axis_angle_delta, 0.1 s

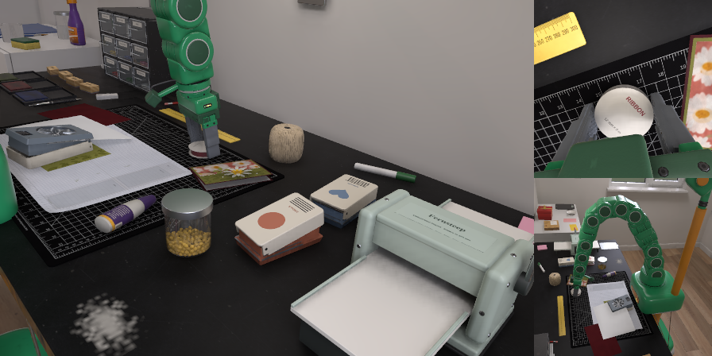R 547 -70 19, 16 -3 -99, -14 -99 0, 65. Camera 25 -789 375, 64 63 -44, 72 -69 5

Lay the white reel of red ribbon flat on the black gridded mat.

position: 0.0 0.0 0.0; rotation: 0.18 0.81 -0.55 0.1; gripper: 8.0
